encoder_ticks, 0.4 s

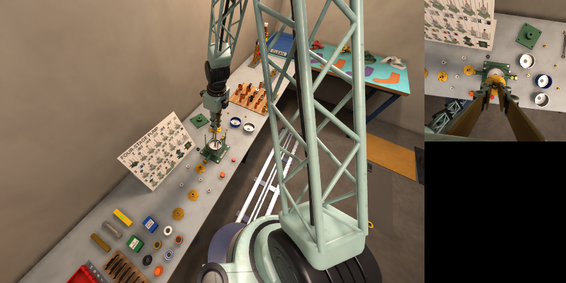R joints -15 39 121 0 19 -39, 651 164 1076, 0 0 -100, 81 -58 0, 18. Torso joints 343. Base. Head -2 55. Camera 52 207 1762, 58 -2 -82, -4 -100 0
1879,2496,3430,2042,2268,1603,18,343,0,0,2048,2023,2670

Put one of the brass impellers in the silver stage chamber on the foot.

1881,2525,3432,2043,2237,1602,0,342,0,0,2048,2024,2671
